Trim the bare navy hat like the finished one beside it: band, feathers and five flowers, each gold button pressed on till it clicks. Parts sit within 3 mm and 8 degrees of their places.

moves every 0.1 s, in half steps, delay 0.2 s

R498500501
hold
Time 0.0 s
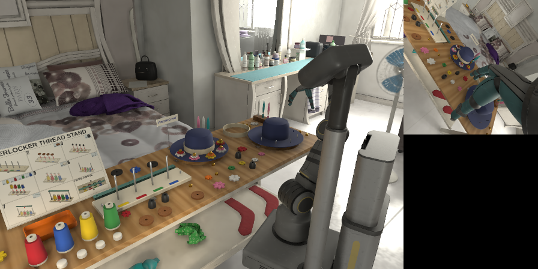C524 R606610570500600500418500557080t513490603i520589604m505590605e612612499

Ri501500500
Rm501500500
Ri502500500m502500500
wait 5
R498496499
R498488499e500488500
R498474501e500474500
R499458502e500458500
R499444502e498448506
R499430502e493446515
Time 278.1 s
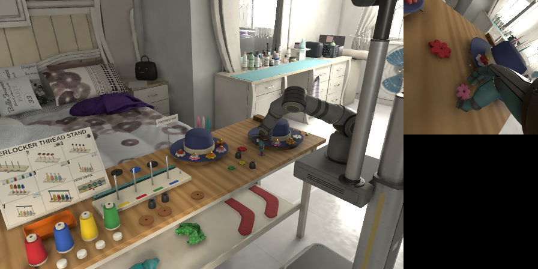C524 R576694623500600501519499598049t513508605i520571605m506570605e588595540

hold
Rt500503500i500497500m500497500
Rt500508500i500491500m500492500
Rt500512500i500488500m500488500
Rt500512500i500488500m500488500
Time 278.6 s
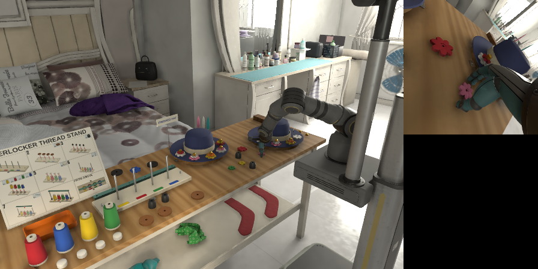C524 R576695623500600500519500598048t513509605i520569605m506569605e588595540

Rt500511500i500495500m500495500
Rt500502500i500499500m500499500
Rt501507498i499498499m500498498
Rt501512497i499494499m499495498
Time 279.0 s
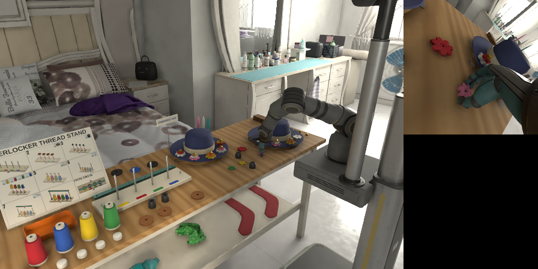C524 R576695623500600500519500598032t513515605i520560606m506560606e588595541

Rt501514497m499494498
Rt501515497i499492498m500493498
Rm500493498
hold
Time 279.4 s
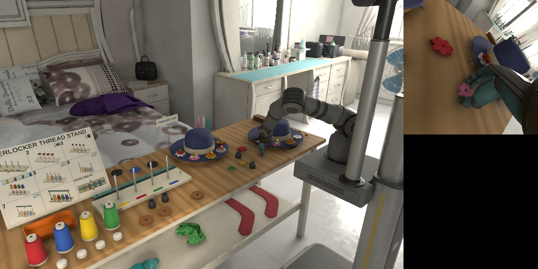C524 R577695623500600500519500598030t513516604i520560606m505559605e588595540

hold
R501480502
R507456504
R524426509500498500500
R547410516500496500500
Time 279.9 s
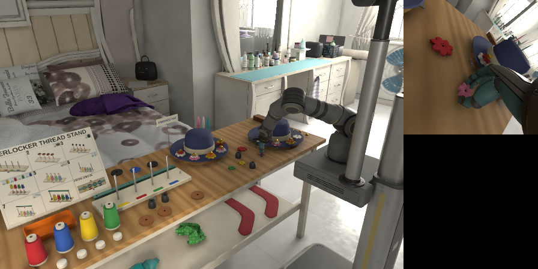C524 R577694623500600500519500598030t513516604i520559605m505559605e588593540

R580410526500492500500
R604420535498490499500
R620432544498490499500
R627438550498488499500
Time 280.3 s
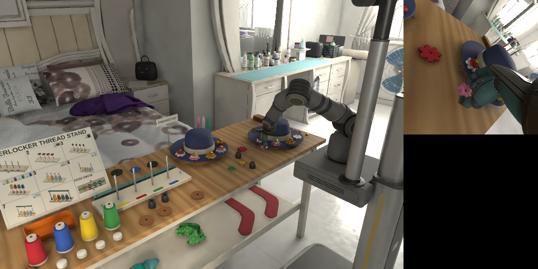C524 R584681625500600501516499599030t513516604i520559605m505559605e596581542

R626442559500488500500
R625444564500488500500
R620448573500488500500
R616452581500488500500
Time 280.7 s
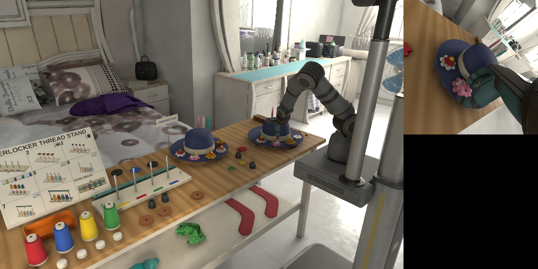C524 R603671633500600500510500599030t513516604i520559605m505559605e610568553

R610466587501490498500
R605480590501490498500
R596502589500490500500
R591522588500490500500
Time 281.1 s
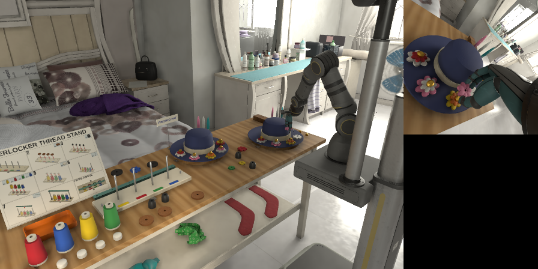C524 R620665645500600500504500600030t513516604i520559605m505558605e627563565

R574534574
R553542553501496502500
R531536530501498502500
hold
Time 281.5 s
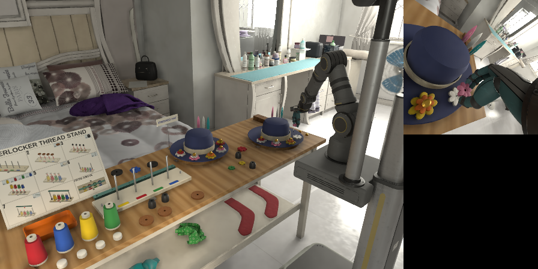C524 R633668658501600499498501600029t513516604i520559605m505558605e639566578

hold
hold
hold
Rt500514497i499491498m500496499
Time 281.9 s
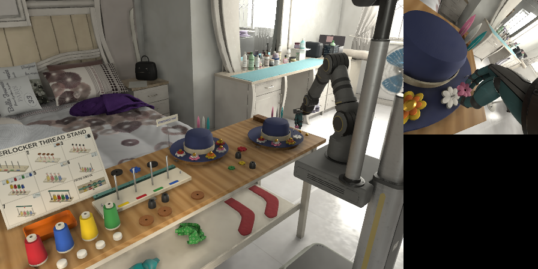C524 R636672660500600500498500600029t513516604i520560605m505558605e641568581

hold
hold
hold
R498500499
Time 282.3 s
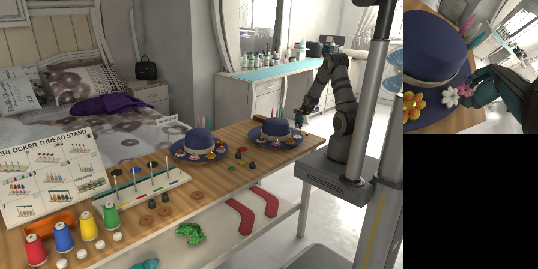C524 R636672660500600500498500600029t511517604i520559605m505558605e641568581

hold
hold
hold
R502506501500504500500
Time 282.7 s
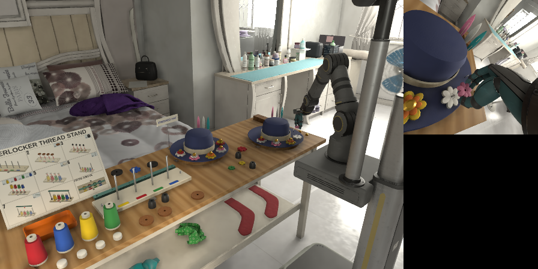C524 R636672660500600500498500600029t511517604i520559605m505558605e641567581

R502512501500510500500
R504520501500514500500
R502524501500518500500
R504530501500516500500t503514497
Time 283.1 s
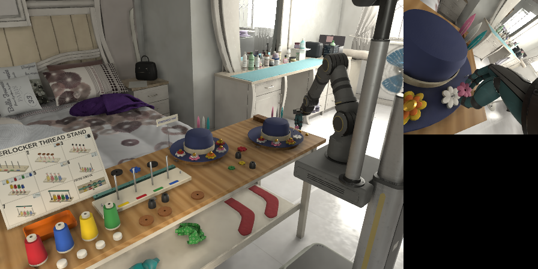C524 R636673660500600500502500600029t511517604i520559605m505558605e639568582

R502534501500514500500
R502534501501510498500
R502528501
R499518502
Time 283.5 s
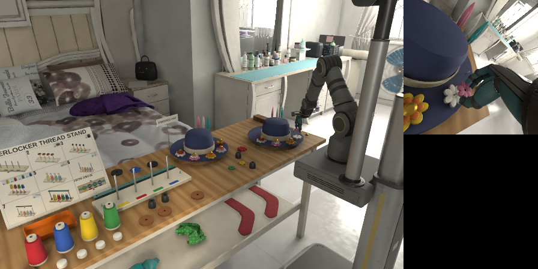C524 R636677660500600500509500600029t512517604i520560605m505558605e634571584

hold
hold
hold
hold
